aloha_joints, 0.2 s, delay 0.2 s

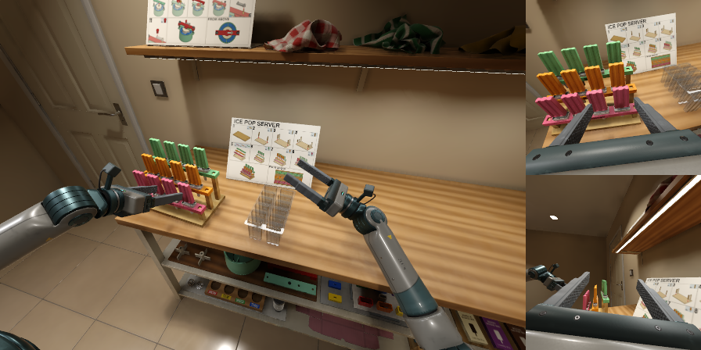R joints 31 16 -30 95 -57 36 -67, 659 50 1122, 28 90 35, 96 -23 -17, 110. L joints -26 68 26 135 -134 52 34, 541 461 1038, 83 -10 -55, -12 -99 1, 96. Torso joints 751. Base. Head 14 37. Camera 138 24 1491, 77 20 -60, 25 -97 0
[-0.462, 1.183, 0.451, 2.353, -2.335, 0.904, 0.593, 0.75, 0.543, 0.286, -0.525, 1.665, -0.988, 0.635, -1.174, 0.86, 0.751, 0.000, 0.000, 0.000, 0.250, 0.645]

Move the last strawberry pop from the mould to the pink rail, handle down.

[-0.565, 1.111, 0.799, 2.351, -2.062, 1.028, 0.374, 0.89, 0.544, 0.286, -0.525, 1.663, -0.988, 0.635, -1.174, 0.86, 0.751, 0.000, 0.000, 0.000, 0.250, 0.647]
